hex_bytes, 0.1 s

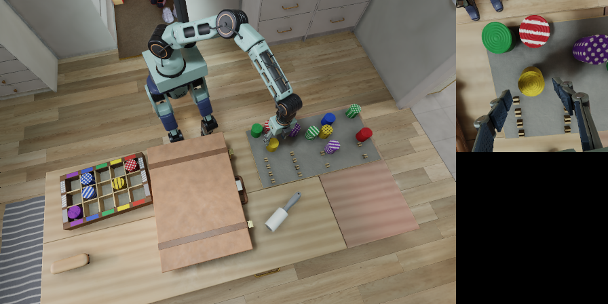R 216 1005 472, 0 100 0, 92 1 39, 78. Base. Camera 1116, -1 93 37, 100 1 0

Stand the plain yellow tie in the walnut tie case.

8057FD84E7F980D7F16FC800800800
